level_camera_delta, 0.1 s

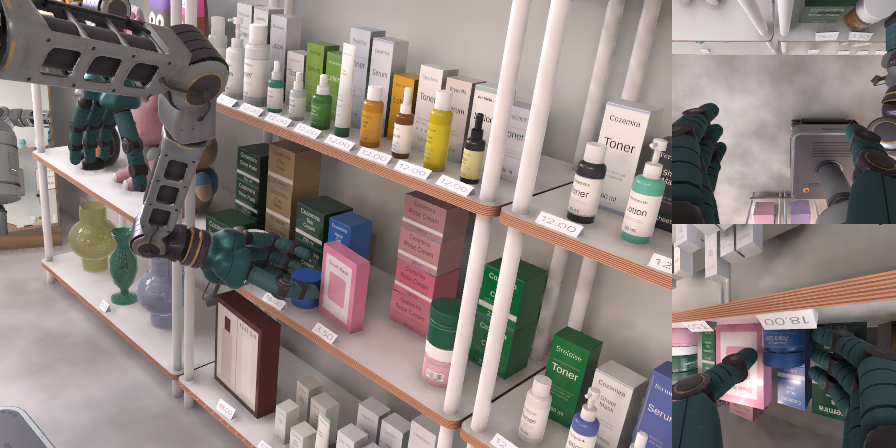R -18 736 1449, 90 34 26, -28 0 96, 88, tips 0 -59 232, 37 57 235, 0 57 235, -37 57 234. L -466 544 1571, 0 100 0, 69 -1 -73, 202, tips 0 120 232, 37 -117 235, 0 -117 235, -37 -117 235. Camera 798, 3 38 92, 100 -8 0

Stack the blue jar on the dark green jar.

R500500500500500500478t500512500i500488500m500488500r500488500 L500500500500500500500i500500500m500500500r500500500
